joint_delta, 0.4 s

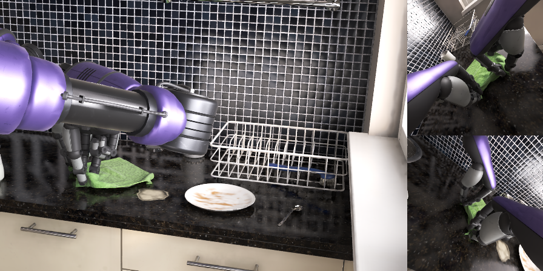R joints 76 -7 -93 99 -140 75 -112, 522 315 42, 0 1 -100, 75 66 0, 0, tips 25 68 218, 43 90 220, 12 95 220, -18 75 98, -39 74 89. L joints 74 87 -91 135 54 -51 43, 536 466 44, -7 1 -100, -95 30 7, 0, tips 26 -77 216, 42 -89 219, 11 -99 220, -18 -75 98, -39 -73 89. Torso joints 506. Camera -12 -1170 614, 52 81 -27, 85 -53 4

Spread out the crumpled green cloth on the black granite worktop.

R500500499500500502501546t501476500i499528499m499523499r500496512l501495514 L500500500500499498500537t501527501i500473500m500481499r500505517l501504514
